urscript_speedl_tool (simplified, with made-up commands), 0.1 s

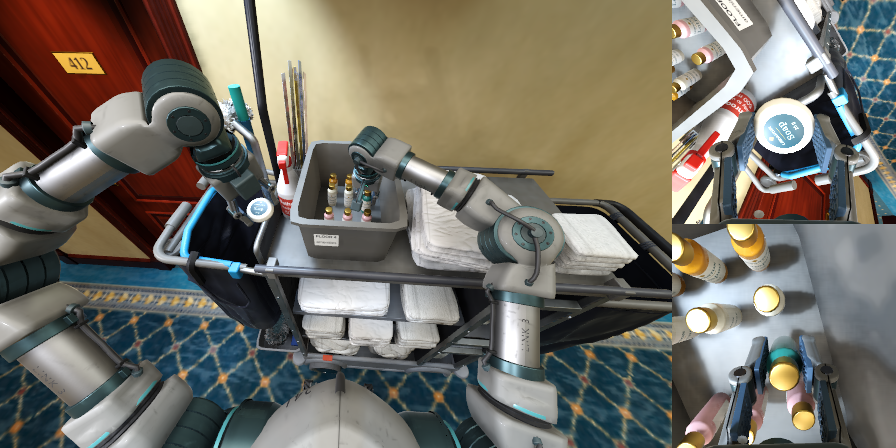R 95 454 511, 12 94 32, 95 -1 -32, 28. L -151 306 315, 6 96 26, -69 23 -68, 51. Base. Head 3 48. Camera 1853, 0 75 67, 100 0 0

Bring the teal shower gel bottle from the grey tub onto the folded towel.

right: speedl(in_tool([0.069, -0.002, -0.189, 0.00, 0.00, 0.00]), a=5)
right: rq_move(196)
left: speedl(in_tool([0.000, 0.000, 0.000, 0.00, 0.00, 0.00]), a=5)
left: rq_move(136)
set_base([0.000, 0.000, 0.00])
set_head([0.00, 0.00])
